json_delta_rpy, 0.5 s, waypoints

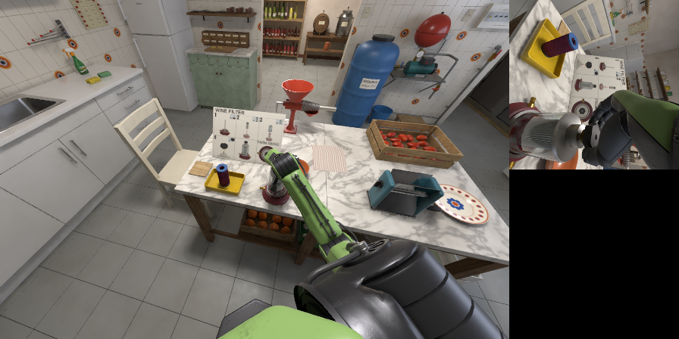R 547 -366 1021, 18 -62 -76, 97 26 1, 36, tips 15 21 124, 24 72 125, 7 72 125, -10 40 64. Base. Camera 121 -35 1566, 61 -30 -74, -44 -90 0

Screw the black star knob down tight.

{"arm": {"position": {"x": 1.7, "y": -2.3, "z": 1.7}, "rotation": {"roll": 35.6, "pitch": 8.6, "yaw": -50.7}, "grip": 0.21, "thumb": {"thumb_x": 2.2, "thumb_y": 17.0, "thumb_z": -3.1}, "index": {"index_x": -0.9, "index_y": -8.6, "index_z": -1.5}, "middle": {"middle_x": -0.5, "middle_y": -7.2, "middle_z": -1.8}, "ring": {"ring_x": 0.0, "ring_y": 0.0, "ring_z": -4.3}}, "base": {"forward": -0.1, "left": 0.0, "turn_left": 0.0}}
